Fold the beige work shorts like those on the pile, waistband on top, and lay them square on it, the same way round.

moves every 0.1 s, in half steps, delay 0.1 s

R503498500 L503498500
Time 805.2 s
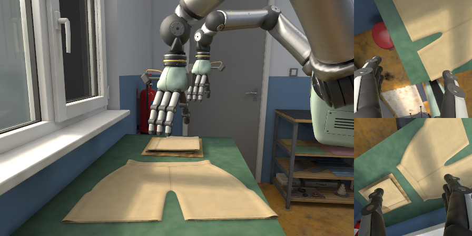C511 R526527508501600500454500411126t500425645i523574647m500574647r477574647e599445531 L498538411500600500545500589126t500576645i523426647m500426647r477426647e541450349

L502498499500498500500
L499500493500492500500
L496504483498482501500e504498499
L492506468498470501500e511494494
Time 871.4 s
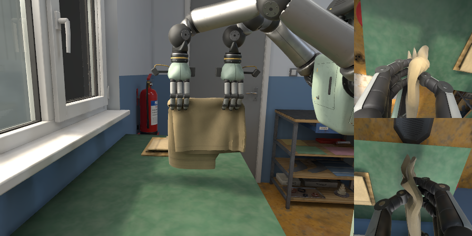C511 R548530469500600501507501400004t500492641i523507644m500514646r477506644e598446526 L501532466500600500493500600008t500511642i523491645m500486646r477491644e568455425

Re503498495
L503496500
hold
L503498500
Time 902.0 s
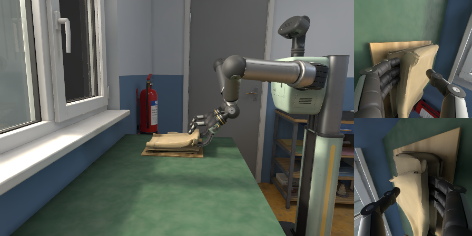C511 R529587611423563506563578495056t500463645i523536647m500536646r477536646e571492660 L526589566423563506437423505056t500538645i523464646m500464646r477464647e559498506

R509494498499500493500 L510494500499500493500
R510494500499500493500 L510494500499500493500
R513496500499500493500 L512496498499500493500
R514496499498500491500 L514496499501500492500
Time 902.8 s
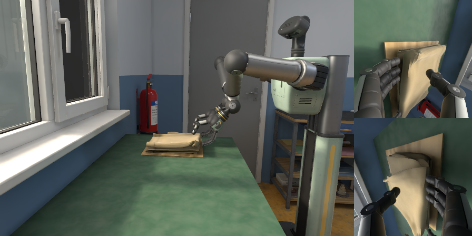C511 R535586611432573505573568494056t500463645i523536647m500536646r477536646e573488664 L532588565432573505427432506056t500538645i523464646m500464646r477464647e560491505

R526496497500500487500 L527496499498500488500
R526496497498500488500 L526496497498500488500
R523498500498500488500 L523496497500500487500
R520498499500500487500e506492513 L519498498500500487500
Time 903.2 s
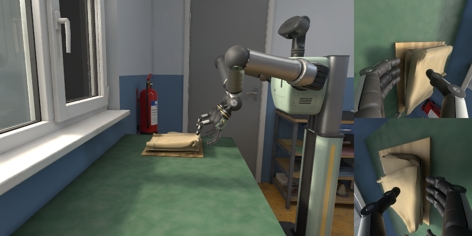C511 R541586610439579505579561494056t500463645i523536647m500536646r477536646e574487666 L537587565439579505421439507055t500538645i523464646m500464646r477464647e561489504

R514496499500500487500e506490511 L514498499500500487500
R510496500498500488500e507492515 L510496500498500488500
R504496502498500488500 L505494496498500488500
R501492504498500488500 L502492496498500488500
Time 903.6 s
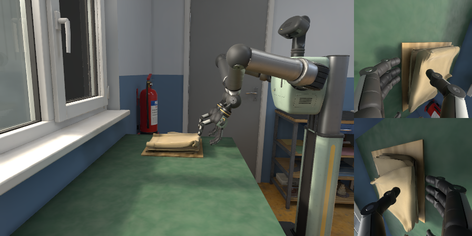C511 R543586610447585504584553493056t500463645i523536647m500536646r477536646e575485669 L539587564447584504416446507055t500538645i523464646m500464646r477464647e562487500

R501488504500500490500 L502490496498500488500
R501484504500500490500 L500484497500500490500
R501482507500500490500 L499480493500498490500
R502478509498500488500 L501478492498500488500
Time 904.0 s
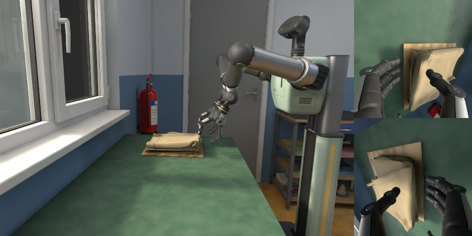C511 R543583612454589504588547493056t500463645i523536647m500536646r477536646e578483672 L539584563454589504412454507055t500538645i523464646m500464646r477464647e563485497

R502474509498500488500 L501474492500500490500
R500470510500500490500 L500470490500500490500
R500468513500500490500 L500468490500500490500e516466487
R500466513500500490500 L498466488500500490500e519454495
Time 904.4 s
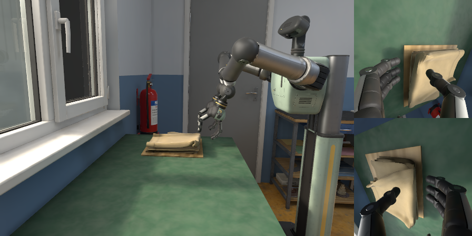C511 R543577614461592503592539493056t500463645i523536647m500536646r477536646e581479677 L539579561461592503408461507055t500538645i523464646m500464646r477464647e566480493

R500464513500500490500 L498464488500500490500
R499462514498500491500 L497462487498500488500
R499460514498500491500 L496460485498500488500
R500460516500500490500e518476513 L497460487500500490500
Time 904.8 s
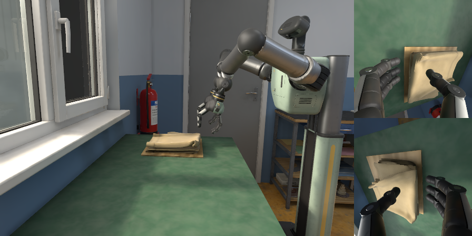C511 R542569617468595502594532492056t500463645i523536647m500536646r477536646e585475681 L538570558469595503405469508055t500538645i523464646m500464646r477464647e570474489

R498458517500500490500e519466505 L499458486498500491500e519468492
R497458515500500490500e521460501 L497458484498500491500e522458498
R500474510e513474497 L499474493e514472501
L500490497
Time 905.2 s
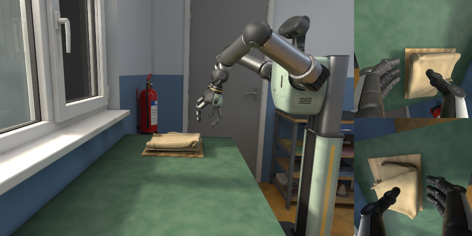C511 R542561620474597502596526493056t500463645i523536647m500536646r477536646e590468682 L537563556474597502404474508055t500538645i523464646m500464646r477464647e574467488

hold
L500500500
hold
hold
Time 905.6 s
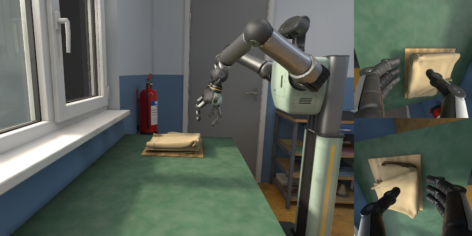C511 R542562620474597502596526493056t500463645i523536647m500536646r477536646e590468682 L537563555474597502404474508055t500538645i523464646m500464646r477464647e574467488

L503498497
R503498497
hold
R502498499 L502500499
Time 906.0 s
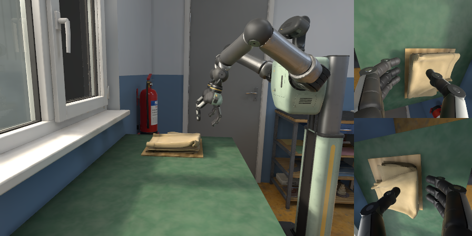C511 R542561620474597502596526493056t500463645i523536647m500536646r477536646e589468682 L537563555474597502404474508055t500538645i523464646m500464646r477464647e574467487

hold
hold
R479504494500502503500t500503500i500497500m500497500r500497500 L498498494500498497500t500497500i500503500m500503500r500504500
R456508484501502504500t500507500i500493500m500493500r500493500 L490498488t500493500i500507500m500507500r500507500
R448512480502500506500t500510500i500490500m500490500r500490500 L486500486499500496500t500490500i500510500m500510500r500510500
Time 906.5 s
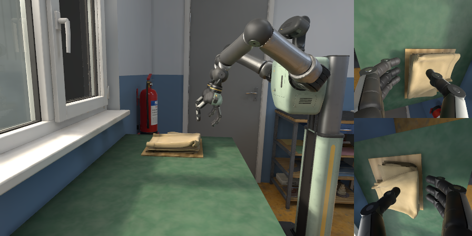C511 R539562619473596502596527492054t500463645i523535647m500535646r477535646e587469679 L536563554475597502403475507054t500537645i523465646m500465646r477465647e574467487

R448512480501500507500t500512500i500488500m500488500r500488500 L486502486501500494500t500488500i500512500m500512500r500512500
R449510482501500507500t500512500i500488500m500488500r500488500 L487502487t500488500i500512500m500512500r500512500
R452512482501500507500t500512500i500489500m500488500r500488500 L490500490500500497500t500488500i500511500m500511500r500511500
R452512482501500507500t500507498i500496499m500497499r500496499 L488500492499500496500t500496499i500502500m500502500r500503499
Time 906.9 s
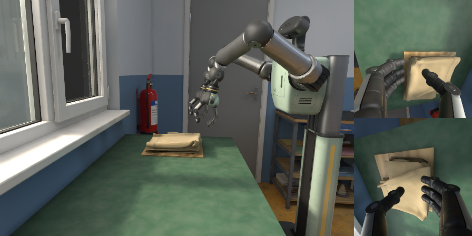C511 R526565615469595503595531492029t500475645i523522647m500522646r477523647e582472672 L533564551478598502403478507029t500525645i523478647m500478647r477478647e574469485

R451514483501500507500t500501500i500499500m500500501r500499500 L488502492499500496500t500486495i500507498m500507498r500508497
R449514482501500507500t500501500i500498500m500499500r500498500e480512465 L489504493499500496500t500498500i500502500m500502500r500503500
R451514481501500507500t500503500i500498500r500499500e481512464 L488504494t500498500i500501500m500501500r500501500
R452512479501500507500t500515495i500492498m500492498r500492498 L488504494500500497500t500491497i500506499m500505499r500504499
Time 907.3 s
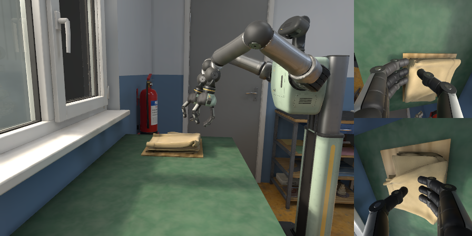C511 R515568610465594503593535492022t500480644i523518647m500520647r477519646e578474665 L530565550482598501402482507015t500516643i523483646m500484646r477484646e574469486

R454514481501500507500t500501500i500498500m500497500r500498500 L489504493499500496500t500502501i500500501m500500501r500500501
R452514479501498507500t500504499i500497499m500497499r500497499 L491502495499500496500t500499500i500501500m500501500r500501500
R451516481501500507500t500509496i500494498m500493498r500494498 L490504498500500497500t500493498i500504499m500504499r500505499
R451516481501500507500t500497502i500501501m500501501r500501501 L489504499500500497500t500502501i500499500m500499500r500499500
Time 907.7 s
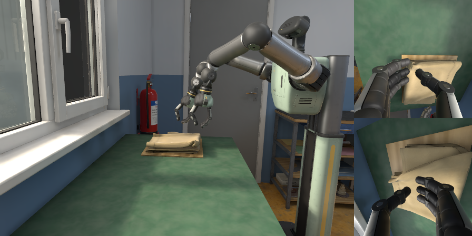C511 R504572606461592504592539493012t500486643i523514646m500515646r477515646e574479657 L527566548485599501401485507013t500515643i523485646m500485646r477485646e573471486

R448516477501500507500m500502501 L489504499499500496500t500503502
R447518476499500508500 L492504499499500496500
R446520474499500508500 L492506499500500497500r500498501
R445520473501500507500 L490506500500500497500
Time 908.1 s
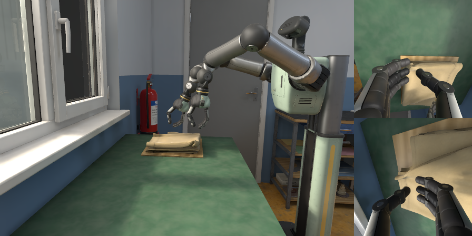C511 R492576600456590504590544492014t500484645i523515647m500515646r477515647e570485647 L524567548488599501401488507014t500516645i523484646m500484646r477485646e571472488

R443518471501500507500i500501500 L490504500499500496500
R445520473501500507500 L491506502
R450520476501500507500 L491506505500500497500
R457520478501498507500 L491508505499500496500
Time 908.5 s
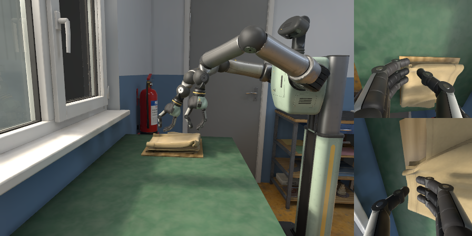C511 R479582594453588504588547493015t500483645i523516647m500516646r477516647e568494634 L522569548490600501401490507015t500517645i523484646m500484646r477484647e570473490

R461518483501500507500 L491508505499500496500
R470516488499500506500 L491510508499500496500
R480514491499500506500 L490510510500500497500
R487514497 L492510512500500497500
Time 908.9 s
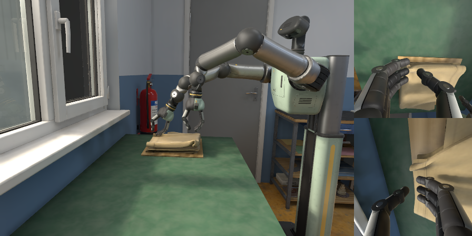C511 R470586590450586504586551493015t500483645i523516647m500516646r477516647e568501625 L519572549494600500400494508015t500517645i523484646m500484646r477484647e568475494

R493514501500500503500 L492510512499500496500
R496514501500500503500 L492512512499500496500
R496514501 L492512512500500497500
R498508501 L492512512500500497500
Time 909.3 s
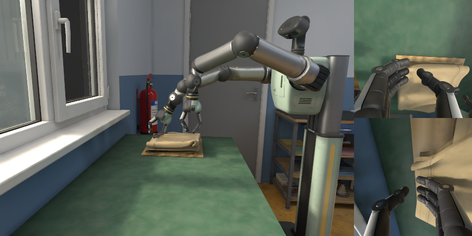C511 R468590590448585504585552493015t500483645i523516647m500516646r477516647e568505622 L517575551497600500400497508015t500517645i523484646m500484646r477484647e566477499

R501506502501500502500 L493512511500500497500
R503502507 L494512512500500497500
R506500513 L497512513
R505498519 L497512513499500498500
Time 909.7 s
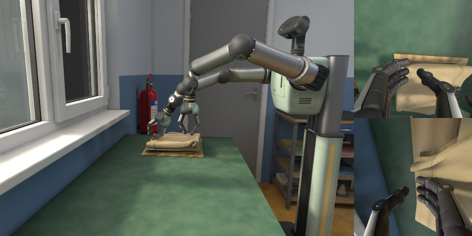C511 R467591590447585505585553493015t500483645i523516647m500516646r477516647e568506622 L515578554500600501400500508015t500517645i523484646m500484646r477484647e564479502

R506498523 L497512513
R507498525 L499510511
R507498525 L500510510
R506500523 L499510511
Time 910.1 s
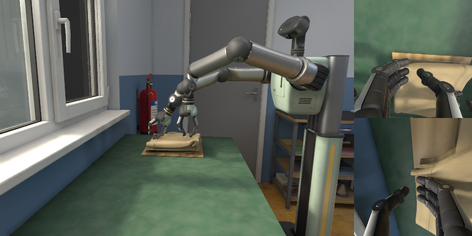C511 R468591595447585505585553493015t500483645i523516647m500516646r477516647e567504628 L514581556500600500400500508015t500517645i523484646m500484646r477484647e563481505

R505498522 L499510511
R504498520 L500510513
R504498520 L502510512
R506500521 L502510512
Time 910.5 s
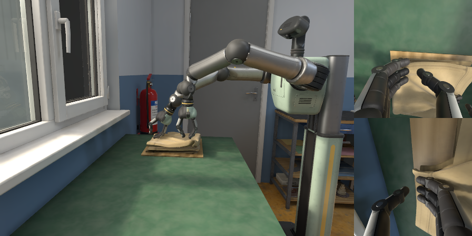C511 R468591599447585505585553493015t500483645i523516647m500516646r477516647e567503632 L513583558500600500400500508015t500517645i523484646m500484646r477484647e562483508

R505498519 L502510512
R507498518 L503512513
R507498518 L503510513
R504498512
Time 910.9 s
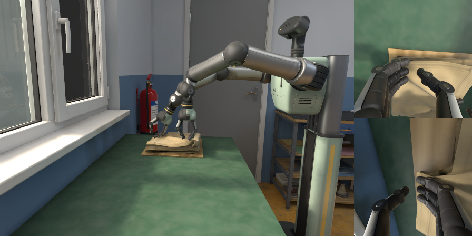C511 R468591603447585505585553493015t500483645i523516647m500516646r477516647e567502636 L513586561500600500400500508015t500517645i523484646m500484646r477484647e561485510

hold
hold
hold
R503500500
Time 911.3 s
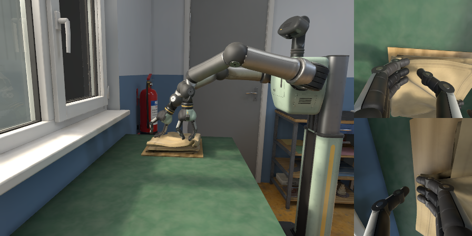C511 R468591604447585505585553493015t500483645i523516647m500516646r477516647e567502637 L513586561500600500400500508015t500517645i523484646m500484646r477484647e561485510

hold
R504500502
R504500502 L503500500
R503500500
